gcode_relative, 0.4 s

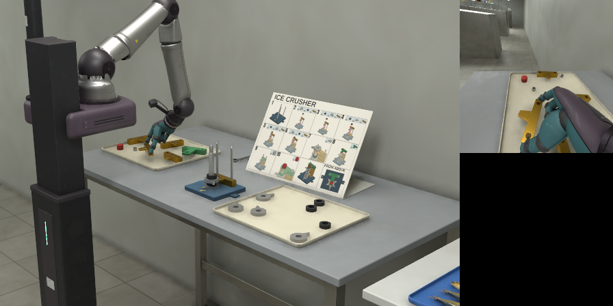R 382 173 49, -42 23 -88, 48 88 0, 63, tips 14 -5 124, 15 102 125, 7 45 63, -10 41 57, -22 41 51. Base. Camera -1142 -1862 813, 66 69 -30, 72 -69 0

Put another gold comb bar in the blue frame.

G91 G1 X-0.7 Y-97.8 Z39.0 A-0.4 B-0.2 C5.9 S48.3
